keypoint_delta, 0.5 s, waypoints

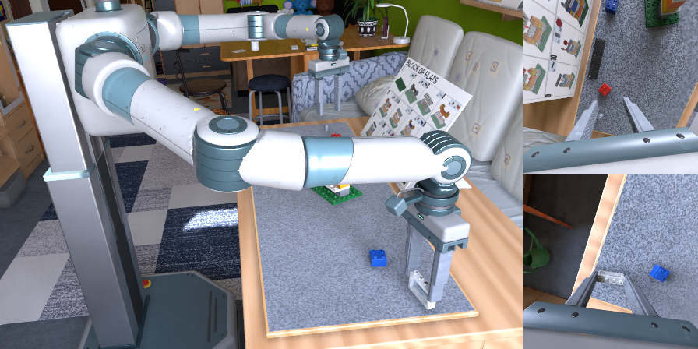R 265 578 634, 0 100 0, -28 -1 96, 63. L 190 501 1392, 0 100 0, -88 0 -47, 59. Base. Camera 630, -3 47 88, 100 6 0

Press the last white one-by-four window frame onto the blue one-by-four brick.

R490450536499500510502501490 L500500500 B500500500
